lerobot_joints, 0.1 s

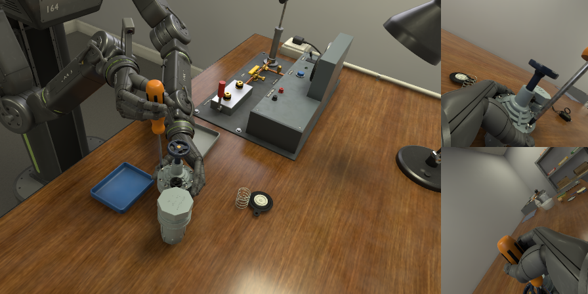R joints 15 6 -16 123 -46 -68 124, 575 -222 247, 99 13 -9, 13 -99 1, 10, tips 14 28 104, 20 52 105, 6 50 104, -8 36 47, -18 36 42. L joints 50 -3 -70 57 -1 -12 126, 601 -223 70, 8 -95 -31, -100 -8 -1, 71, tips 13 1 104, 18 -87 105, 3 -78 107, -11 -77 103, -23 -77 90. Torso joints 638. Camera 840 -581 566, -29 69 -67, 87 49 12
{"right_j1.pos": 15.1, "right_j2.pos": 5.6, "right_j3.pos": -15.9, "right_j4.pos": 122.9, "right_j5.pos": -46.0, "right_j6.pos": -68.0, "right_j7.pos": 123.9, "right_grip.pos": 13, "right_thumb_x.pos": 13.7, "right_thumb_y.pos": 28.2, "right_thumb_z.pos": 103.6, "right_index_x.pos": 19.9, "right_index_y.pos": 52.4, "right_index_z.pos": 104.7, "right_middle_x.pos": 5.7, "right_middle_y.pos": 49.5, "right_middle_z.pos": 104.0, "right_ring_x.pos": -8.3, "right_ring_y.pos": 36.5, "right_ring_z.pos": 46.7, "right_little_x.pos": -18.5, "right_little_y.pos": 35.5, "right_little_z.pos": 42.3, "left_j1.pos": 49.7, "left_j2.pos": -3.2, "left_j3.pos": -70.1, "left_j4.pos": 57.4, "left_j5.pos": -1.2, "left_j6.pos": -11.9, "left_j7.pos": 126.3, "left_grip.pos": 88, "left_thumb_x.pos": 13.1, "left_thumb_y.pos": 1.3, "left_thumb_z.pos": 104.5, "left_index_x.pos": 17.9, "left_index_y.pos": -86.6, "left_index_z.pos": 105.0, "left_middle_x.pos": 2.8, "left_middle_y.pos": -78.3, "left_middle_z.pos": 106.8, "left_ring_x.pos": -10.7, "left_ring_y.pos": -77.3, "left_ring_z.pos": 102.7, "left_little_x.pos": -23.0, "left_little_y.pos": -77.4, "left_little_z.pos": 90.3, "t1.pos": 637.5}

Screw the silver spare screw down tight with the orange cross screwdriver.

{"right_j1.pos": 15.4, "right_j2.pos": 5.5, "right_j3.pos": -16.3, "right_j4.pos": 122.6, "right_j5.pos": -46.6, "right_j6.pos": -67.6, "right_j7.pos": 124.3, "right_grip.pos": 14, "right_thumb_x.pos": 13.6, "right_thumb_y.pos": 27.8, "right_thumb_z.pos": 103.4, "right_index_x.pos": 20.1, "right_index_y.pos": 53.4, "right_index_z.pos": 104.7, "right_middle_x.pos": 5.5, "right_middle_y.pos": 50.2, "right_middle_z.pos": 103.9, "right_ring_x.pos": -8.3, "right_ring_y.pos": 36.6, "right_ring_z.pos": 47.0, "right_little_x.pos": -18.2, "right_little_y.pos": 35.6, "right_little_z.pos": 42.3, "left_j1.pos": 50.0, "left_j2.pos": -3.0, "left_j3.pos": -70.6, "left_j4.pos": 57.4, "left_j5.pos": -0.5, "left_j6.pos": -12.1, "left_j7.pos": 126.5, "left_grip.pos": 69, "left_thumb_x.pos": 15.7, "left_thumb_y.pos": -18.8, "left_thumb_z.pos": 105.4, "left_index_x.pos": 16.3, "left_index_y.pos": -78.4, "left_index_z.pos": 107.0, "left_middle_x.pos": 2.7, "left_middle_y.pos": -64.8, "left_middle_z.pos": 104.4, "left_ring_x.pos": -9.7, "left_ring_y.pos": -76.0, "left_ring_z.pos": 102.9, "left_little_x.pos": -23.0, "left_little_y.pos": -77.5, "left_little_z.pos": 90.3, "t1.pos": 637.4}
